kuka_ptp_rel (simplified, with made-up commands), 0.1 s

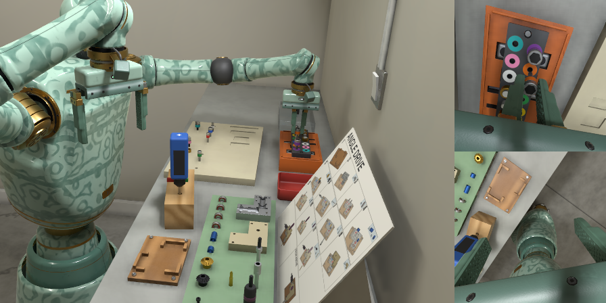R joints 154 64 -99 112 -118 152 -157, 378 -316 312, 1 0 -100, -53 -85 0, 110. L joints 100 38 -69 58 126 -132 -13, 642 347 115, 0 0 -100, -98 -18 0, 16. Torso joints 225. Base. Camera 807 -1031 631, -25 88 -40, 96 29 4

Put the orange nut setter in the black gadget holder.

L: PTP_REL {A1 -0.16, A2 0.00, A3 0.06, A4 -0.06, A5 -0.21, A6 0.17, A7 -0.19}
L: GRIP(0.0)
